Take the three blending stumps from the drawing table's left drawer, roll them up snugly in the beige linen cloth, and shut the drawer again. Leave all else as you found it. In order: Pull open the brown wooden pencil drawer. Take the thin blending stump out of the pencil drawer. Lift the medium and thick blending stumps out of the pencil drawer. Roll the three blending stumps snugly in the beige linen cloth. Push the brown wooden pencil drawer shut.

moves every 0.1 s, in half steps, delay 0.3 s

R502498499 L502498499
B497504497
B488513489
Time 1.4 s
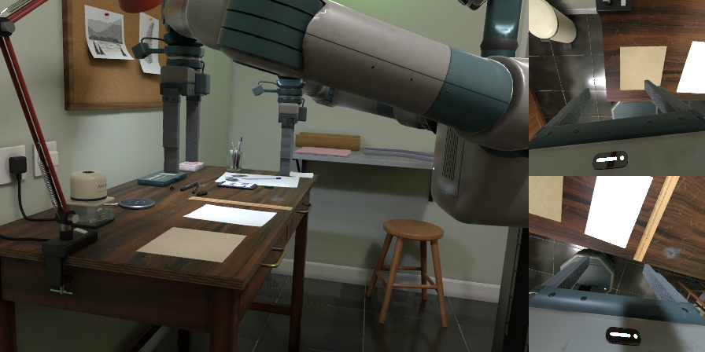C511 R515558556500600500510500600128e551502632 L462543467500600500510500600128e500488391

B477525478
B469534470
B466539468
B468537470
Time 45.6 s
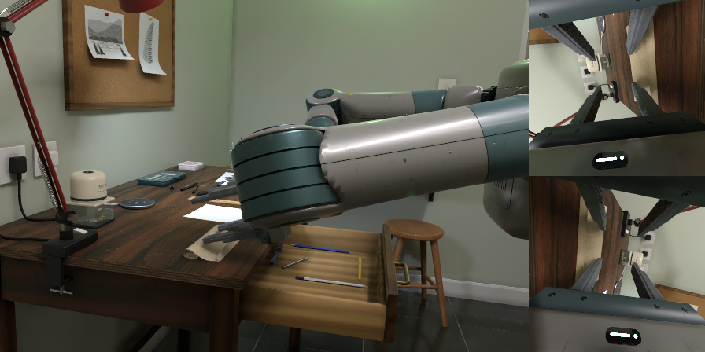C511 R473571500404529504471404507070e542517574 L468572481412529538529596493070e506530376

hold
hold
hold
R500510500 L502510499
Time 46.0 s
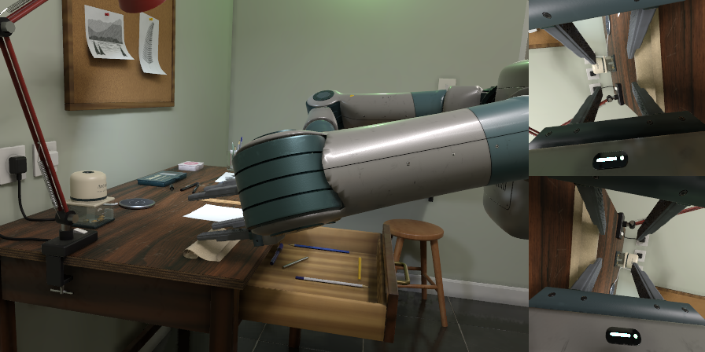C511 R471571500403525502475403506070e543518575 L467571482412525541525597494070e506531375

R496520502499500498500 L498520501
R480524505 L484524503
R465516509e499502498 L467516509
R453508513e499498498 L455510512
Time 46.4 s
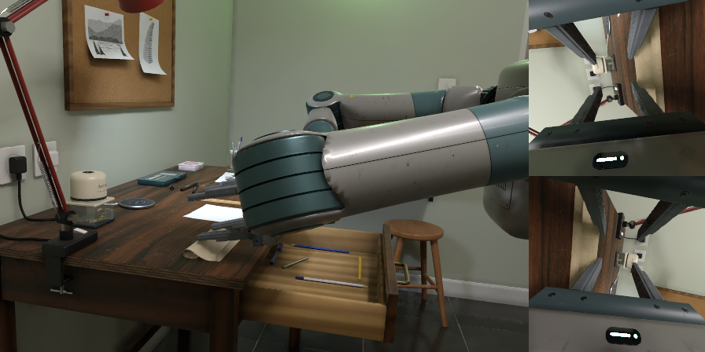C511 R471572500403525502475403506070e543518575 L466571482412525541525597494070e506531375

R449504512e498496495 L449506512
R447506513e498498495 L446506511
R445506514500500500500e498500496 L444508512
R445506514e498502495 L444508512
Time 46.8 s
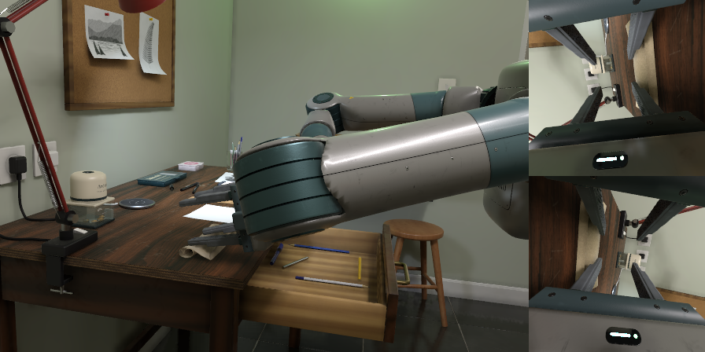C511 R465574501403525502475403506069e543519574 L461574483412525541525597494069e506532376

R449504514e498502496 L449506512
R465492509e497492497 L464494508
R486478504e498484501 L486480504e495486504
R520466495e502478504 L522468495e498480495
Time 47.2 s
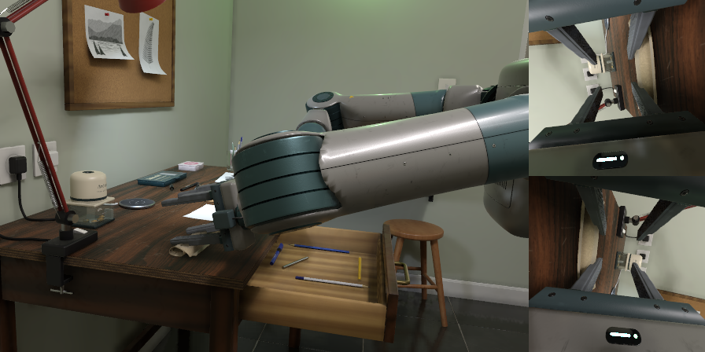C511 R454575503403525502475403506069e542519574 L450575486412525541525597494069e506531378

R550460488e503476507 L550458490
R562474487 L562474487
R554490489 L551490488
R532500492 L532500492
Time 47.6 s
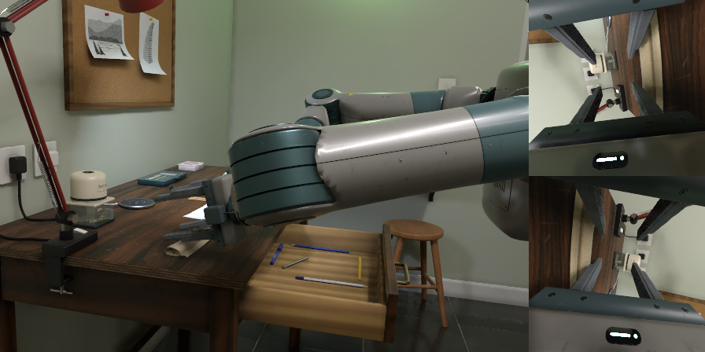C511 R454572503403526502475403506070e542517574 L450572486412525541525597494070e505529378

hold
hold
hold
hold
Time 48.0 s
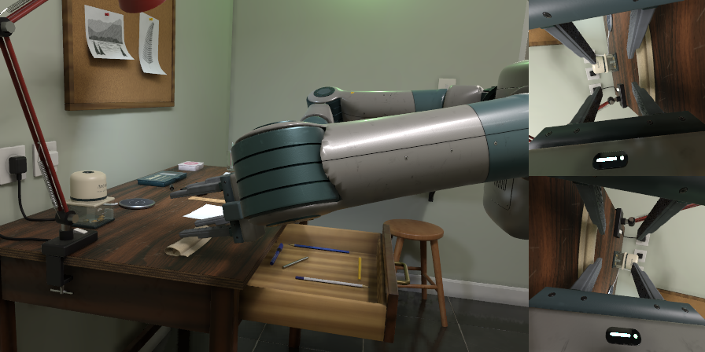C511 R462571502403526502475403506070e543515575 L458571484412525541525597494070e505528376

R504510500 L502510499502498499500
R501522502 L498522501
R486524504 L482524504
R467516509 L467516509
R454508510e497500493 L452508511e496496515
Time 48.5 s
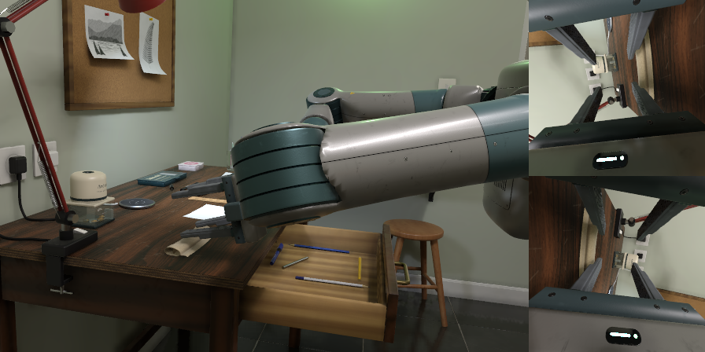C511 R462571502403525502475403506070e543516575 L458571484412525541525597494070e506529376

R449506512e496500491 L449506512
R447504513e494498492 L447506513
R446506516e497504493 L445506514
R445506514e493500490 L445508514
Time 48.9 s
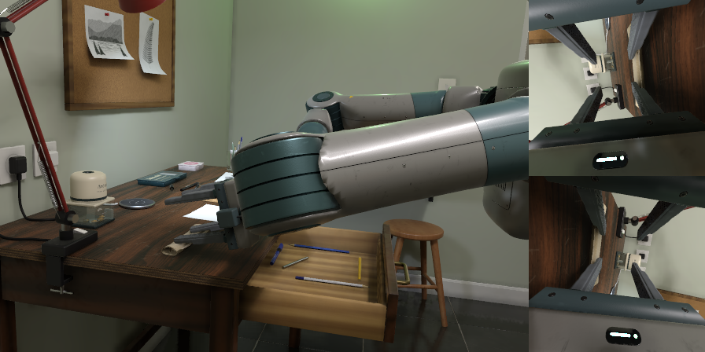C511 R458574503403525502475403506069e542518574 L453574485412525540525597495069e506531377

R449504514 L449504512
R476490506 L476490504
R508472499 L507472497
R542468490 L542470490e502480484
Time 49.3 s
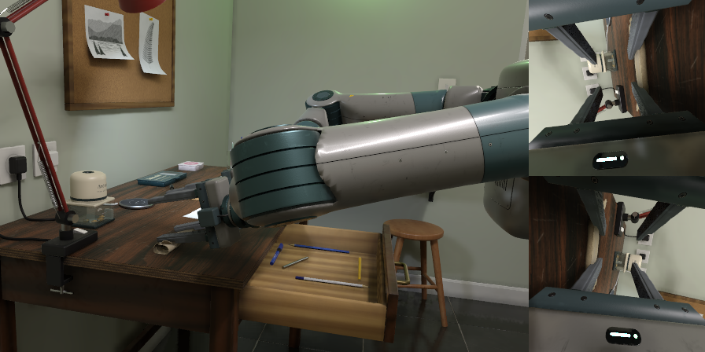C511 R449575505403525502475403506069e542518573 L444575487412525541525597495069e505529380

R561472485 L561472485
R554484489 L554484489
hold
hold
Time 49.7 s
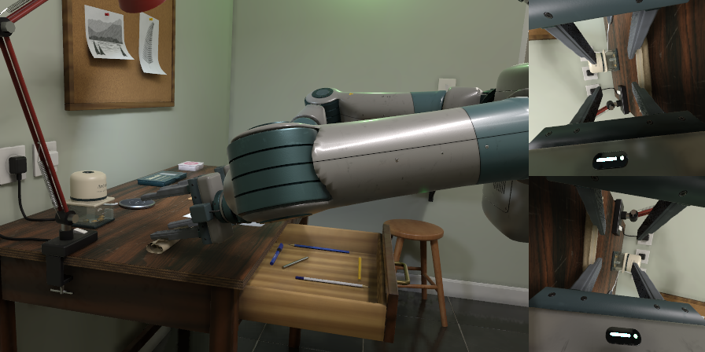C511 R447572505403526502474404506070e542515573 L443572488412526541526596495070e504528379

hold
hold
hold
R502510499 L504510500
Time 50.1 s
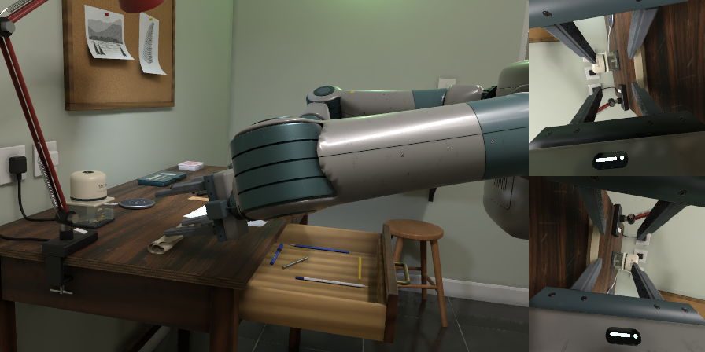C511 R454571504403526502475403506070e542515574 L449571486412525541526597495070e505527378

R497520499 L500520500498502501500
R484522503 L485522505
R466516507e496512491 L467514509
R452508511e492502488 L453508513
R447506513e492500486 L449506512e496498515
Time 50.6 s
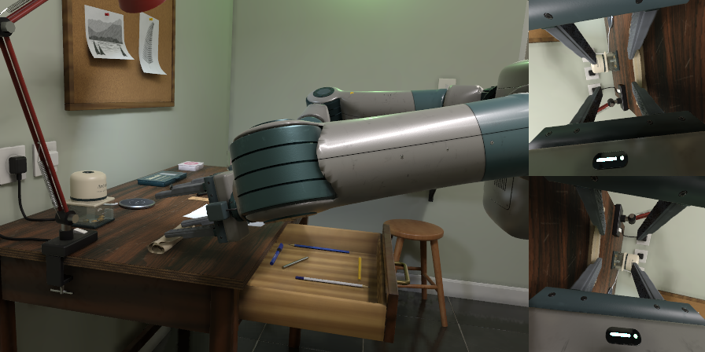C511 R454572504403525502475403506070e542516574 L450572486412525541525597495070e505528378

R447506513 L446506511e495500522
R445506514 L444506512e496496520
R445508514 L444508512e496500524
R451506513 L450506512e496498520
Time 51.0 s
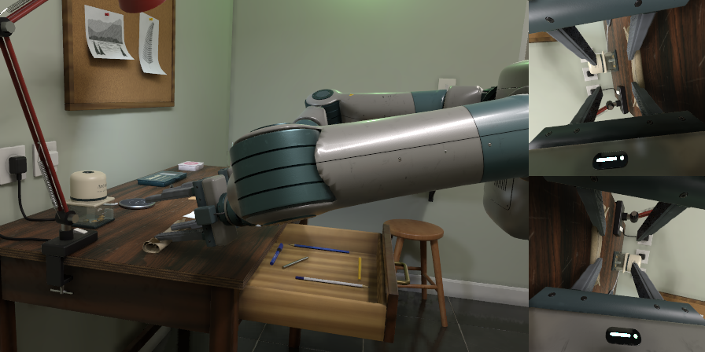C511 R447574505403525502475403506068e541517572 L443574488412525541525597494069e505529380

R476490506 L476490504
R508474499 L508474499
R542470490 L543470489
R561474485 L561474485
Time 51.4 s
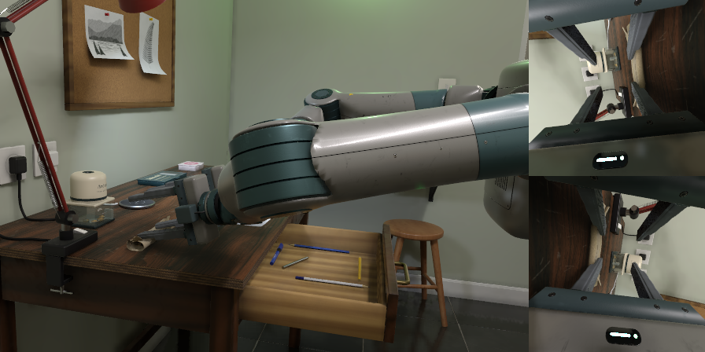C511 R438574507403525502475403506068e540517571 L434574490412525541525597494069e504528383

R554486489e503492507 L553486487
Re501498502 Le501500497
R511498500 L510498498
hold
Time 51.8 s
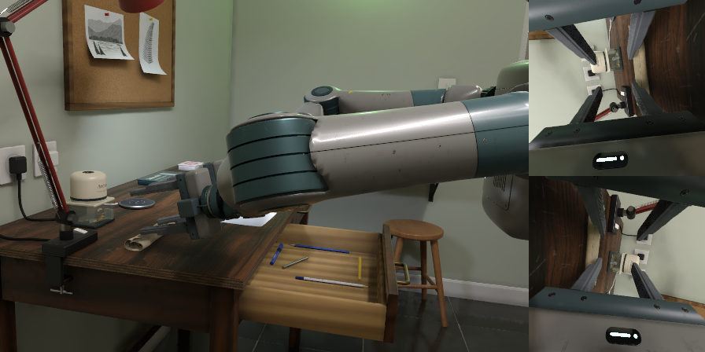C511 R441571506403526502475403506070e541515572 L438571489413526541525597494070e504526381

hold
hold
R502484530497488503500
R500472559494476505500 L502498499
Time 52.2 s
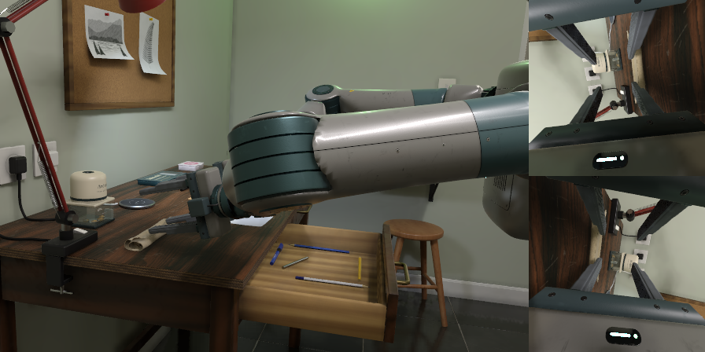C511 R445571506403525502475403506070e541514573 L441570488413525541525597494070e504526380

R492468578486470504500e575488607
R481474574478470501500e571500593
R467486563471474498500e559516572 Le500504504
R457494555467476495500
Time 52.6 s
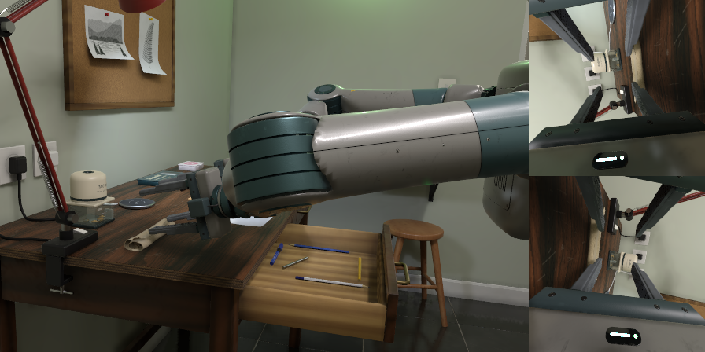C511 R445569509403524497476403506070e545513578 L441571488413525541525597494070e504526380

R450498554464478492500
R448498554464480492500
R448500554462480493500
R448498554464480492500
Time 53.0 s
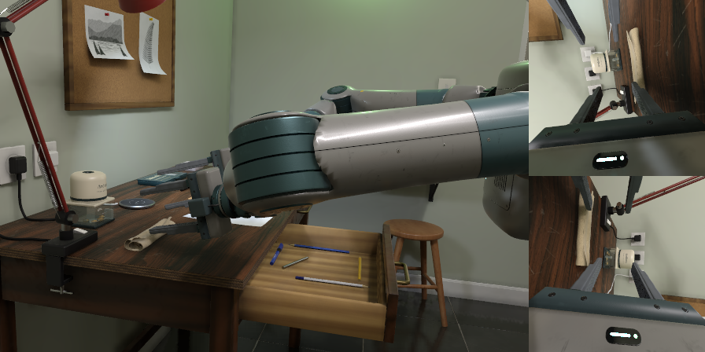C511 R440566520405523479474405516070e555514592 L441570488412525541525597494070e504526380

R448500554464480492500
R451498553465482492500
R468502541473488495500
hold
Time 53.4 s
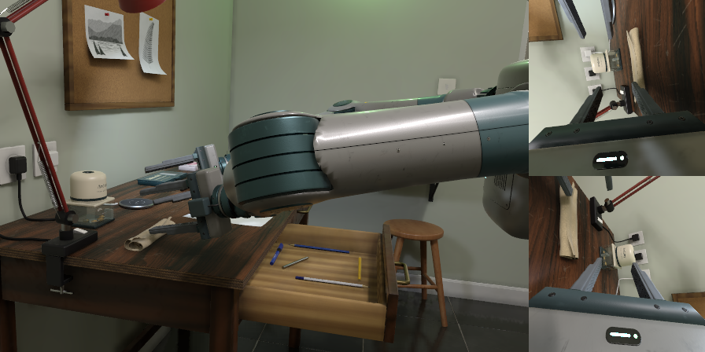C511 R431566528409521463466411532070e561525597 L441571488412526541525597494070e504526380

hold
hold
hold
hold
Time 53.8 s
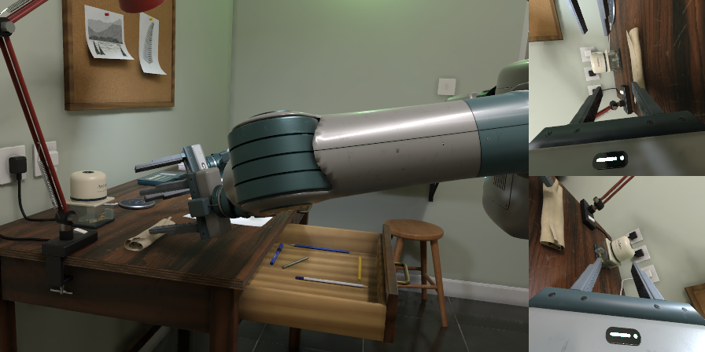C511 R424567536414518453460419543070e562539595 L441571488413526541525597494070e504526380

hold
hold
R501496497
hold
R501496497
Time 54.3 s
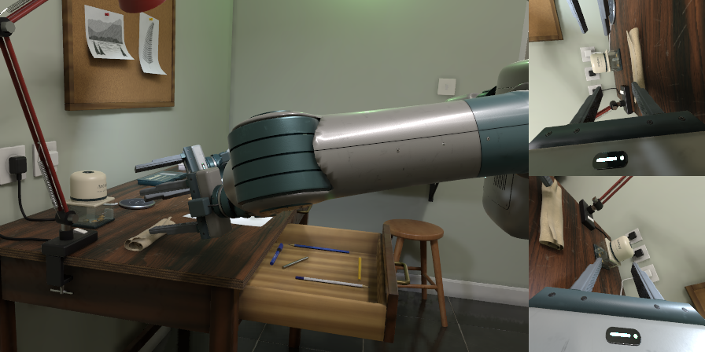C511 R424566536414517453460419543070e563540594 L441571488412525541525597494070e504526380

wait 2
L524480485498500486500
L552466474494498472495
L587470478491498465500e498428486
L613490497488498464496e493440514
L628512512487496466500e489458538
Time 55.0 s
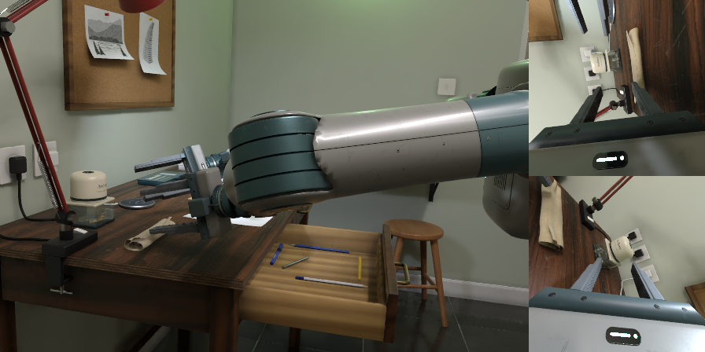C511 R424566536414517453460419543070e562540594 L442570488413527541527596493070e504525379

L637522521485496467496
L643524525486496469500
L647524523486496469496
L647524523488496468500e488492580
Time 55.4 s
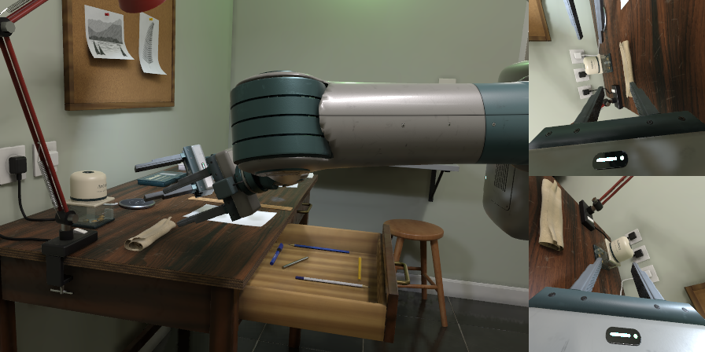C511 R424566536414517453460419543070e562540594 L457567486419545538545589489061e504515379

L647526523487496466496e489492586
L647524524487496466500
L648524525485496467496
L648524525486496469500
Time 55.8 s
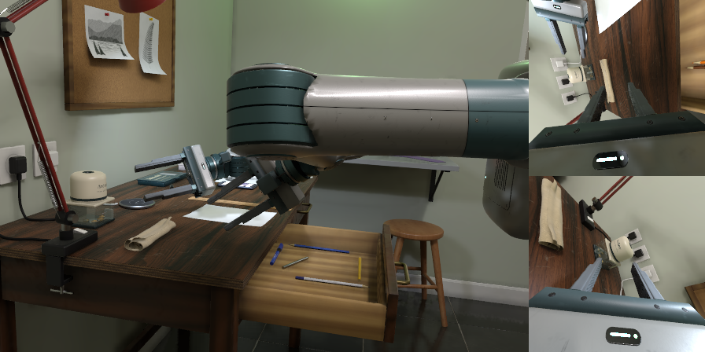C511 R424566536414517453460419543070e562540594 L480572490428561532560579484053e501513390

L648524525486496469496
L649522523488496468500e507514602
L649522523488496468496e514504608
L649520523488498468500e517494606
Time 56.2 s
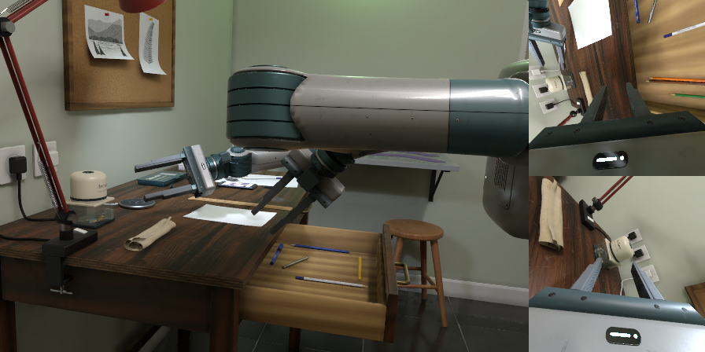C511 R424566536414517453460419543070e562540594 L504576494440575526573565481045e501513405

L647520524488498468496e520476607
L646520522485496467500e526484607
L646520522485496467496e528498601
L648520521487496466500e535526596
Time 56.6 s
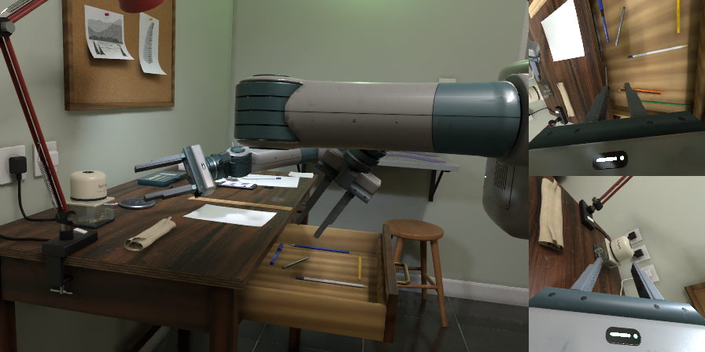C511 R424566536414517453460419543070e562539594 L528579498453586519584550478037e502514423

L648518521488496468496
L648518521488496468500
L643520521488496468497
L629534518489498472500
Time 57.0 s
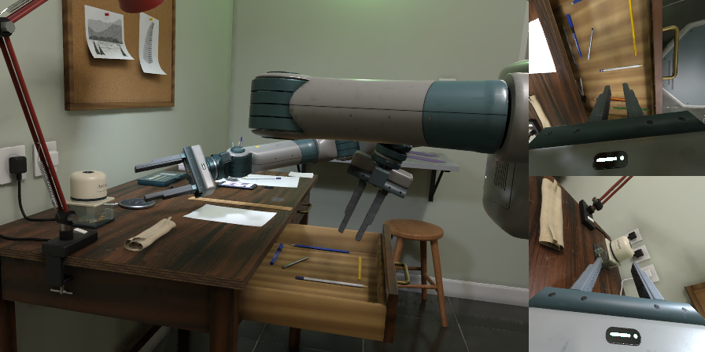C511 R424567536414517453460419543070e562540594 L552583502469594511592533477029e507513441

L608550515491498475500
L570578510
L539600504
L516606502
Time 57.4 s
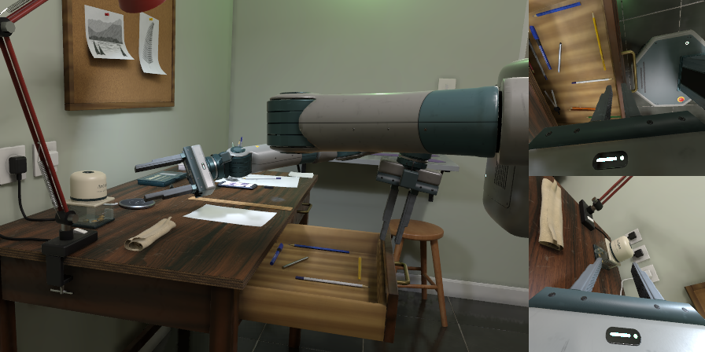C511 R424566536414517453460419544070e562540594 L575587506486599504596515477022e515520456

L505596498501500497500
L501564497
hold
hold
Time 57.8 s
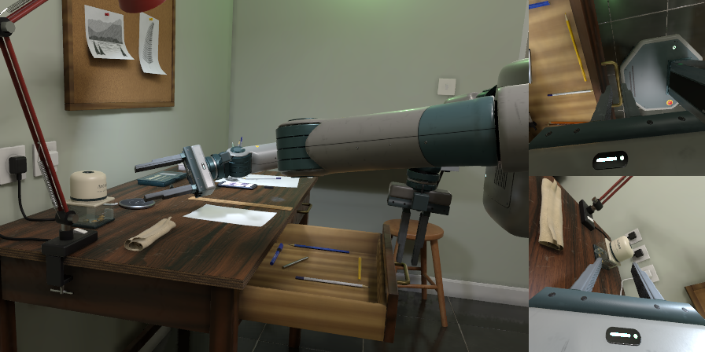C511 R424566536414517453460419543070e562540594 L584601507492600501597508478022e519532460

L502500499
hold
hold
L464498508504500514500
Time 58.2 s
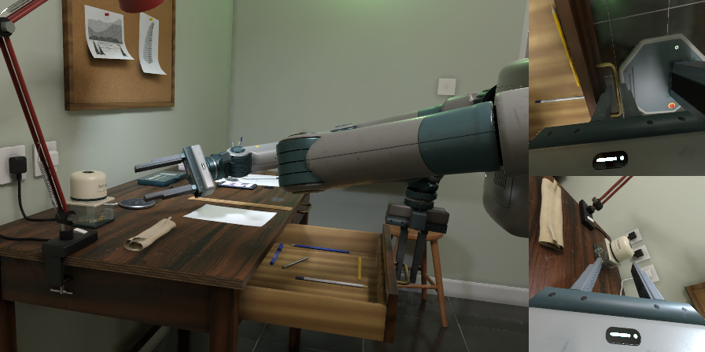C511 R424566536414517453460419543070e562539594 L584610507493600502597507478022e519537458

L426498516505500526500
L388498524508500536500
L364498529509500540500
L354498531510500542500
L349496531511500543500
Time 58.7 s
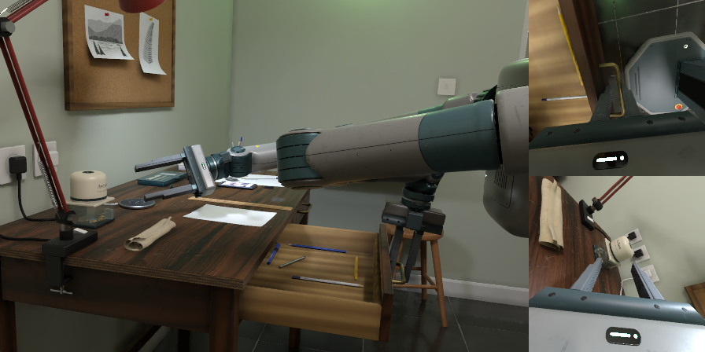C511 R424566536414517453460419543070e562540594 L578610509486599503596515478023e519536459

L350494533511500543500
L350492533511500543500
L350490533511498543500e490462493
L350488533509500544500
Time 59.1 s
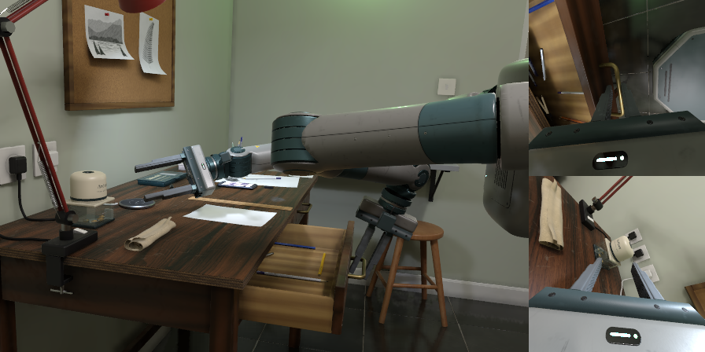C511 R424566536414517453460419543070e562540594 L555610514464593509591537479020e516529456

L352488532509500544500
L356486530508500542500
L382488525508500532500
L412490518
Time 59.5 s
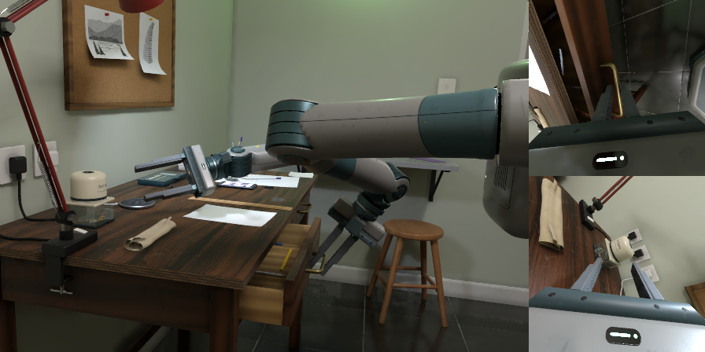C511 R424566536414517453460419543070e562540594 L532610520444582513580557482020e514523455

L435494512e493488490
L450494510
L465494505
hold
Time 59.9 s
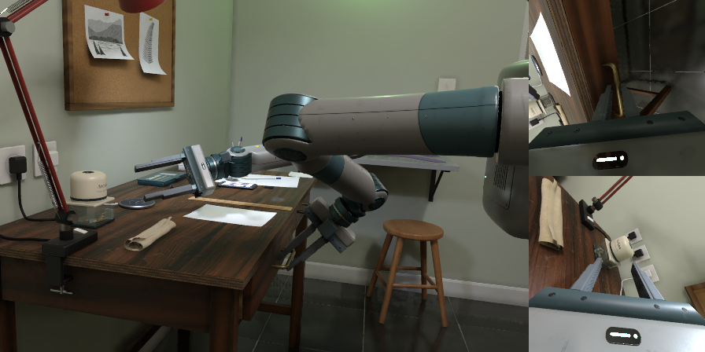C511 R424566536414517453460419543070e562539594 L513609524432572516570569484020e513521453

L491494500
L493494499502498504500
hold
hold
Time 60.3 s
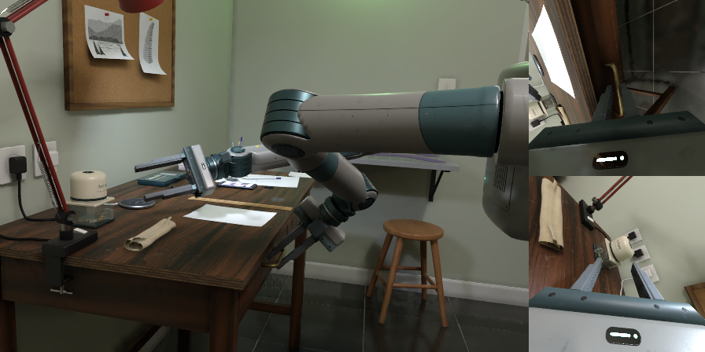C511 R424566536414517453460419544070e562540594 L509609525432572516570570484020e512520452

hold
L519480494
L544460486499500503513
L575434481501500502500
L593418478501500502527
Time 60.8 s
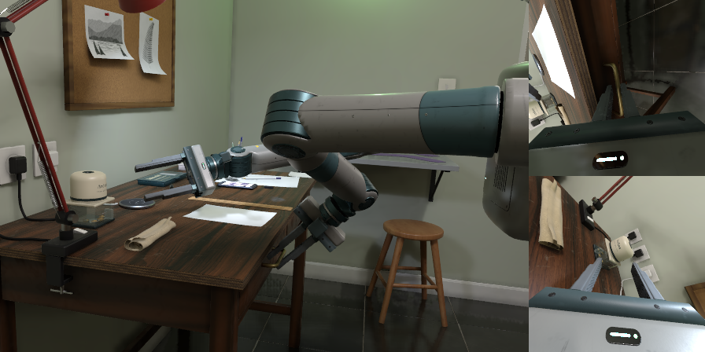C511 R424566536414517453460419543070e562540594 L509609525432571516570570484019e513520452

L599404477e514456531
L595404477e519452533
L571430481
hold
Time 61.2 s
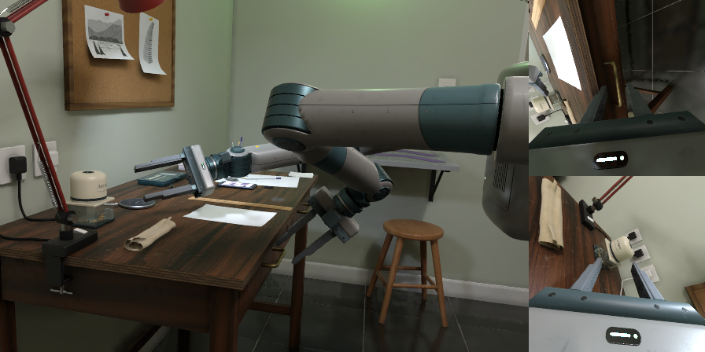C511 R424566536414517453460419543070e562540594 L518600522431571516569571484058e513516454

hold
hold
hold
hold
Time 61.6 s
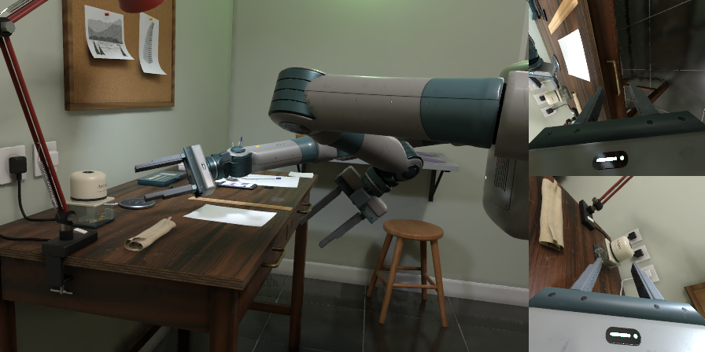C511 R424566536414517453460419543070e562540594 L530588520431570517569571485060e516510459

hold
hold
hold
hold
